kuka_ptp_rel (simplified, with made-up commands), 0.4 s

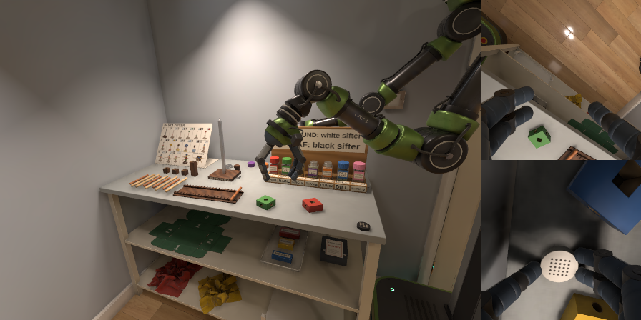R joints 1 37 37 -38 -60 -97, 701 -277 17, 6 7 -100, -39 92 4, 33, tips 0 -28 145, 12 22 146, -12 22 146. L joints 21 17 108 -11 -83 -166, 569 434 247, 5 2 -100, 78 62 6, 57, tips 0 38 145, 12 -36 147, -12 -37 147. Torso joints 723. Base. Camera 400 972 478, 45 -84 -31, -89 -45 -6

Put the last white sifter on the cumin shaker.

R: PTP_REL {A1 -0.03, A2 -2.97, A3 10.79, A4 2.32, A5 -6.28, A6 -5.13}
R: GRIP(18.4)
R: SET_thumb({thumb_x 0.0, thumb_y 1.1, thumb_z 0.8})
R: SET_index({index_x 0.0, index_y -1.0, index_z 0.1})
L: PTP_REL {A1 0.05, A2 -0.11, A3 0.20, A4 0.05, A5 -0.05, A6 -0.04}
L: GRIP(57.3)
